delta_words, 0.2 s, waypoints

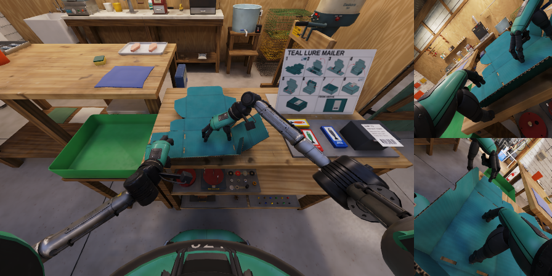R 46 479 393, -2 100 0, -100 -2 -1, 93, tips 15 -8 124, 24 101 125, 6 100 126, -10 41 66, -22 39 60. L -147 454 295, -3 90 43, 4 43 -90, 68, tips 15 -5 124, 24 -88 125, 7 -88 125, -10 -40 66, -22 -39 60. Base. Head 0 46. Camera 495, 0 77 64, 100 0 0

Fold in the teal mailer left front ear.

R right 1 down 8 tipnear 1 tipright 1 open 1t500501500i500500500m498504501r500500500l500500500 L left 1 up 1 away 6 tipaway 5 ccw 1 close 2t500497500i500502500m500501500r500500499l501500500 B500500500
